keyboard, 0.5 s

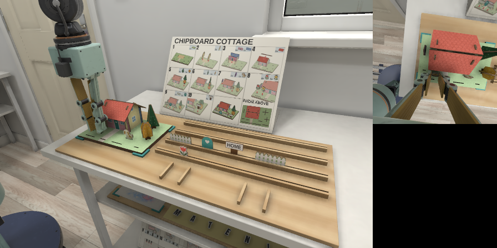R -307 324 637, 0 100 0, 89 0 -46, 25. Base. Camera 382, -3 47 88, 100 6 0

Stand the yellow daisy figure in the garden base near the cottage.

> f5 z10
